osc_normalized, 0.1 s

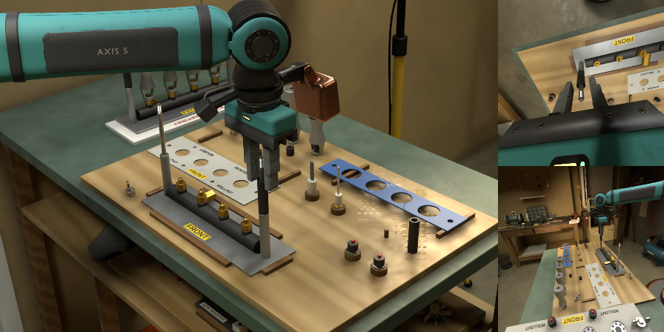R 669 -175 1019, 0 0 -100, -23 97 0, 30. Camera 218 -1101 1608, 37 79 -48, 89 -44 -5

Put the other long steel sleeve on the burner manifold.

[0.023, -0.010, 0.097, 0.000, 0.000, 0.000, 0.46]
